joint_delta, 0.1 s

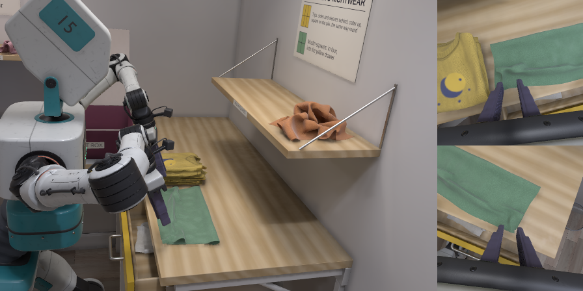R joints 127 52 -104 140 -83 77 -107, 353 -155 880, 33 9 -94, 26 -97 0, 28. L joints 125 39 -103 130 -83 78 -98, 387 116 892, 34 -4 -94, -12 -99 0, 30. Torso joints 206. Base. Camera 185 -1171 1504, 27 89 -36, 96 -25 9

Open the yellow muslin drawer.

R500496502501502501494500 L499501499499500499499500 B500500500
